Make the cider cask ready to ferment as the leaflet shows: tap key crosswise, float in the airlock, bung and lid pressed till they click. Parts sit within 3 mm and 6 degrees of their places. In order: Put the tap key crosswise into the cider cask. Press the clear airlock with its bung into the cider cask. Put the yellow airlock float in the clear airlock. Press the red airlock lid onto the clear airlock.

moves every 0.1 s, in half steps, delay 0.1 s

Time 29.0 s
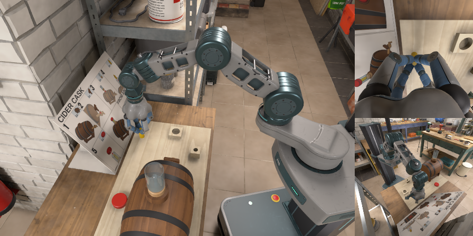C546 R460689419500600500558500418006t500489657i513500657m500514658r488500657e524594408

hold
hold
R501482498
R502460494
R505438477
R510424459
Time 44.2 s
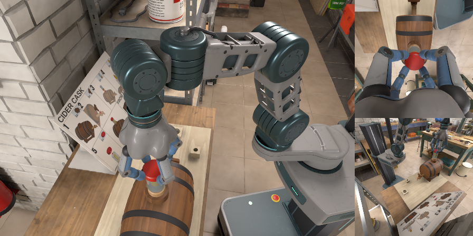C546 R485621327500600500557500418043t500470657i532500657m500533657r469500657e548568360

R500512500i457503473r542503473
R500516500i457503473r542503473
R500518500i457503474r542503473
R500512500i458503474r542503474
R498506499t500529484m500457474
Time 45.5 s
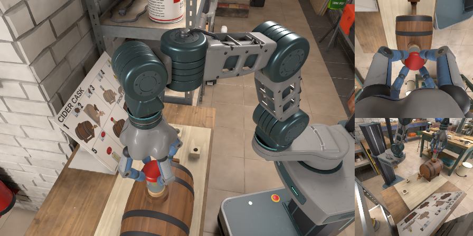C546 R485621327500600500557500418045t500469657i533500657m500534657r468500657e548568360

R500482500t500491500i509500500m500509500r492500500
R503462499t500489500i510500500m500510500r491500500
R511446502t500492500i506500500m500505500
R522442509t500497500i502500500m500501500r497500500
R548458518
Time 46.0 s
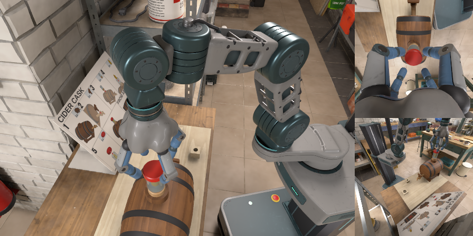C546 R486614327500600500557500418067t500458657i543500657m500544658r458500657e548568359

R572478524m500499500
R582488528
R574494525
R555498518
R536498514
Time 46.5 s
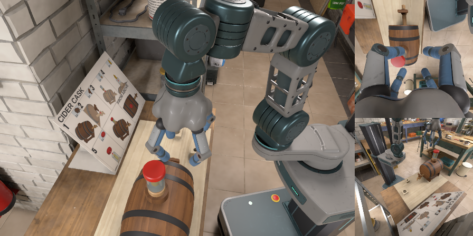C546 R503608333499600500557500418066t500457657i543500657m500543658r457500657e563563368

R519498507
R510500504
R504500500
R503500502
R502500501
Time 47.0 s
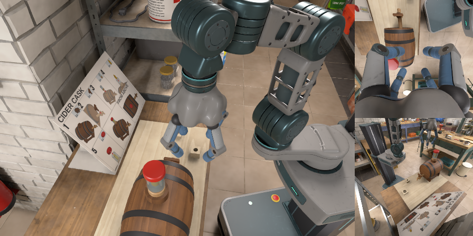C546 R509608335500600500557500418066t500457657i543500657m500543658r457500657e568563371

R500500500
hold
hold
hold
hold
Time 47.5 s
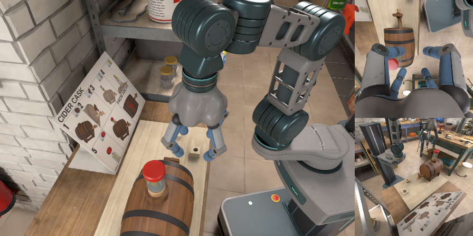C546 R509608335500600500557500418066t500457657i543500657m500543658r457500657e568563371

hold
hold
hold
hold
hold
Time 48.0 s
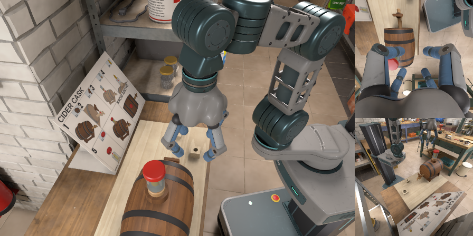C546 R509608335500600500557500418066t500457657i543500657m500543658r457500657e568563371

done
